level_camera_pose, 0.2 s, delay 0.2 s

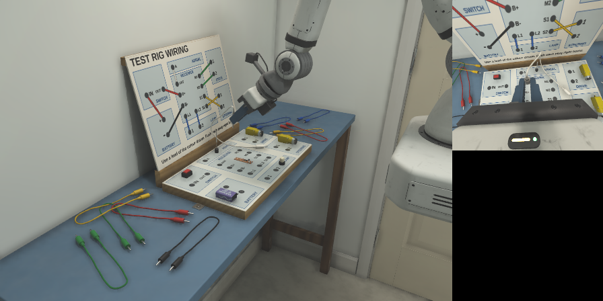R 28 359 970, -58 73 37, 55 1 84, 10. Base. Camera 1346, 0 43 90, 100 0 0
R507590493442573537555501584010 B500500500

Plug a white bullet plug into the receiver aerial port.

R498609490441572536552500585000
